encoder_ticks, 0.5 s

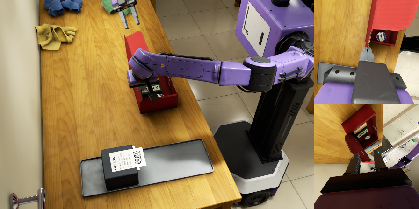R joints 95 39 98 57 -7 -115 -10, 598 -184 235, -17 73 -67, -92 13 37, 40. L joints 112 31 66 61 -16 -94 -37, 630 157 192, -1 -44 -90, -100 -2 2, 2. Torso joints 711. Base. Camera 772 1020 1028, -16 -67 -73, -97 23 0
3123,2494,3167,2698,1972,736,1934,40,3322,2396,2801,2739,1870,981,1625,2,711,0,0,2048

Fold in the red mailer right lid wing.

3145,2404,3146,2686,1696,784,1744,40,3320,2394,2801,2735,1872,977,1625,0,712,0,0,2048
